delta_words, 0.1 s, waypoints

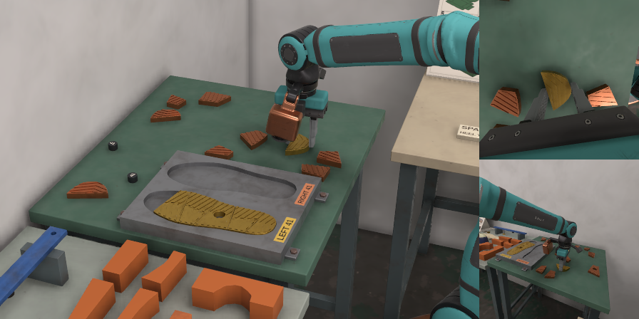R 129 908 1572, 0 100 0, 95 0 -31, 45. Camera 930, 0 52 85, 100 1 0

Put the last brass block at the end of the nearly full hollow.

R right 0 tipaway 0 close 10
